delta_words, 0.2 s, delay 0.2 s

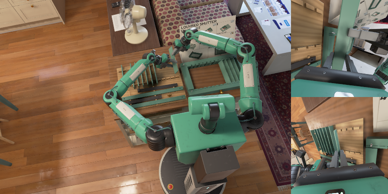R 80 1321 1034, -56 82 -11, 81 57 13, 6. L 73 1332 954, 81 57 13, 56 -82 10, 39. Base. Camera 1504, -9 88 46, 100 10 0

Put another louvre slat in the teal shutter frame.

R up 1 close 6 L right 0 tipaway 0 open 13 B500500500
